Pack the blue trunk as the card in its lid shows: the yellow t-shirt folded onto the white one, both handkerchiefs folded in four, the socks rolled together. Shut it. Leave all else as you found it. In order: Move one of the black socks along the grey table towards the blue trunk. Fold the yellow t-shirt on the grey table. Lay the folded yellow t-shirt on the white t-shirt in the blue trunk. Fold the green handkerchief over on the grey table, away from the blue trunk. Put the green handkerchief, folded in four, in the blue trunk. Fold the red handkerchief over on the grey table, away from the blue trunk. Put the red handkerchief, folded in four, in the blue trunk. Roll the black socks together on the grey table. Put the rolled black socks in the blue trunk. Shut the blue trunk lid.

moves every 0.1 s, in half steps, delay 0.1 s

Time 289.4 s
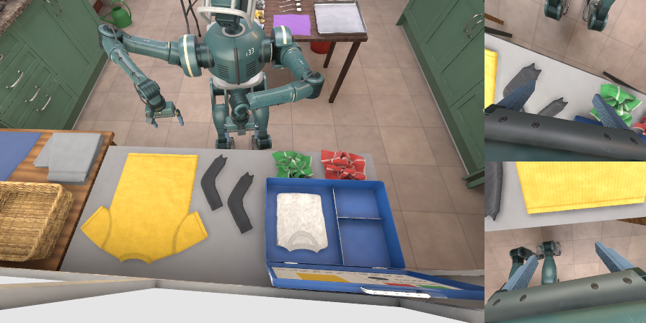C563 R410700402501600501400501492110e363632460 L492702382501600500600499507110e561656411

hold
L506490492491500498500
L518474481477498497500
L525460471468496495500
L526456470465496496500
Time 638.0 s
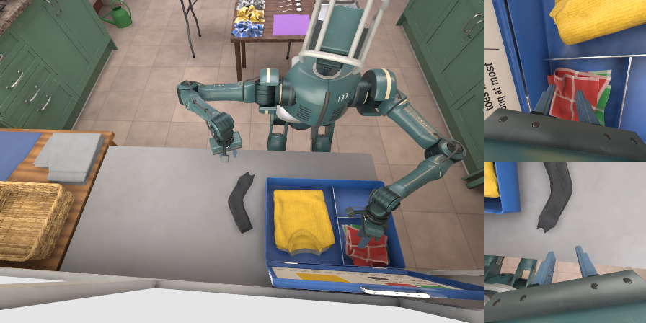C563 R480694356500600500404500472040e439664414 L601719276492588454531546583040e669673342

L500496497491468511500
L498496499493472509500
L498498499498482506500
hold
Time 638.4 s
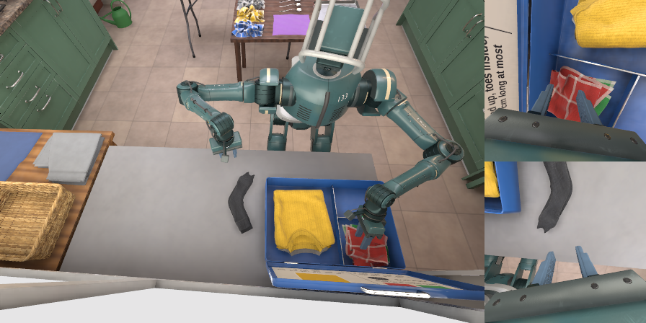C563 R480694356500600500404500472040e439664414 L601719275496585447509553585045e669674342

hold
hold
L492498501507498491500
L484498501515494481500
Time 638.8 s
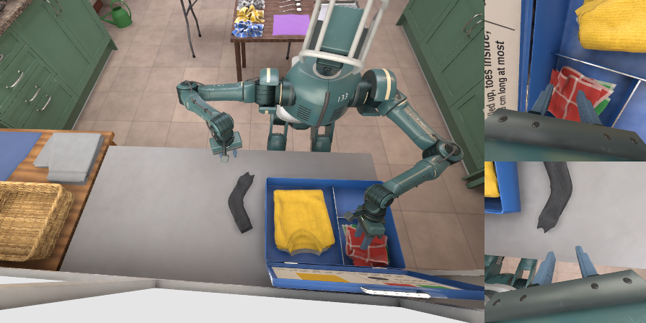C563 R480694356500600500404500472040e439664414 L601719275497585448505552585045e667674341

L477498500520494475500
L480498500520494475503
L482494501520494475500
L482494501520492475500
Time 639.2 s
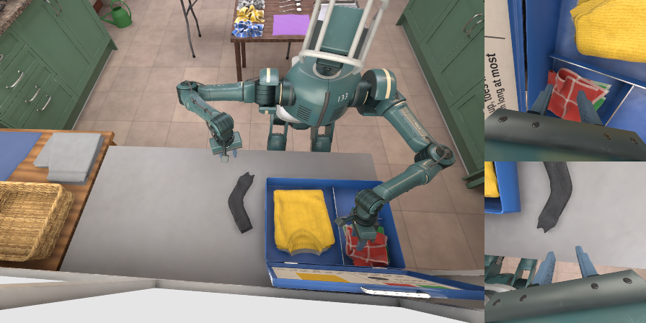C563 R480694356500600500404500472040e439664414 L597718275512590459509540591048e656671336

L480496500520492475500
L480496500518494476500
L480494500518494476500
L479492501520494475500
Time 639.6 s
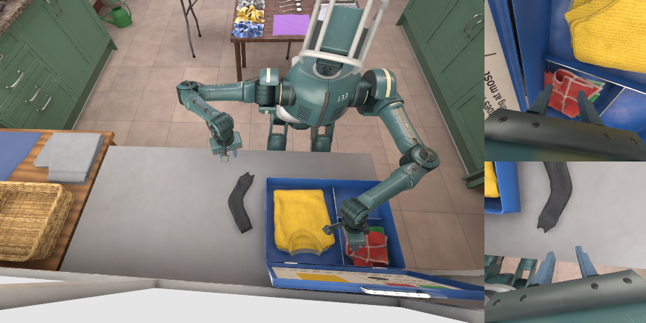C563 R480694356500600500404500472040e439664414 L592717276533591475510523597048e635667332

L479492501518494474500
L480492500517494475503
L483494499516494479500
L484494498515494481500
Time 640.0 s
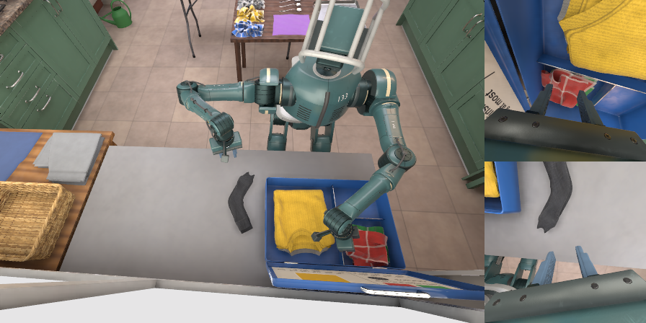C563 R480694356500600500404500472040e439664414 L588716276548587487509510599050e619666333

L491500498512496484500
L506514499
L521528499
L528536497498498499500
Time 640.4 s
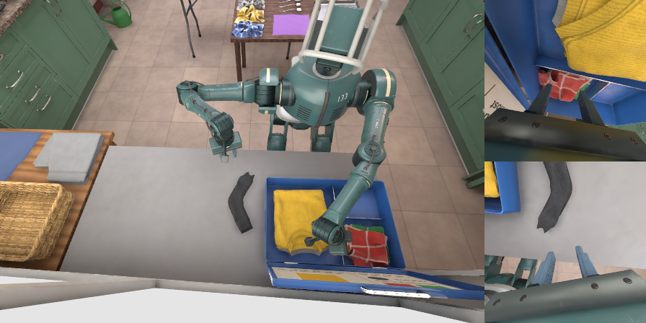C563 R480694356500600500404500472040e439664414 L587717276557582496507500600051e605668336

L521530499
L511516499500500500500
hold
hold
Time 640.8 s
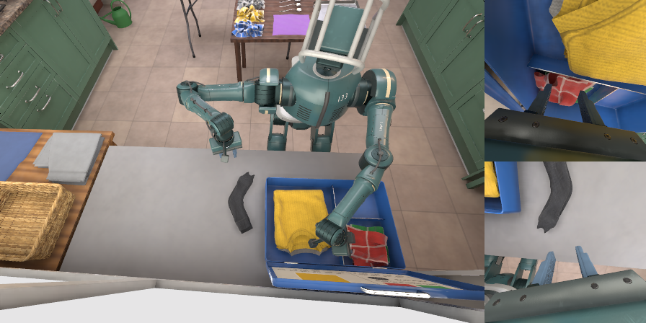C563 R480694356500600500404500472040e439664414 L591722276557582496506500600051e608670335

hold
L508524499
L517546498
L518544499
